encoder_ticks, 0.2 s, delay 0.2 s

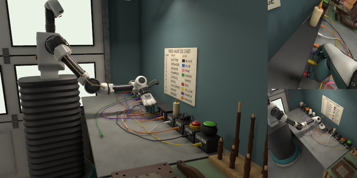R joints 32 19 60 -20 -80 99, 538 -502 20, 25 -1 -97, -18 -98 -4, 13, tips 17 27 107, 18 65 107, 6 44 69, -10 41 60, -22 41 54. Torso joints 327. Base. Camera -92 -1546 419, 42 89 -19, 90 -43 -2
2417,2260,2732,1824,1134,3176,13,17,27,107,18,65,107,6,44,69,-10,41,60,-22,41,54,327,0,0,2048

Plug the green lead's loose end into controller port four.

2331,2287,2904,1861,1041,3164,10,18,29,106,17,65,108,6,44,73,-10,41,64,-21,39,59,327,0,0,2048
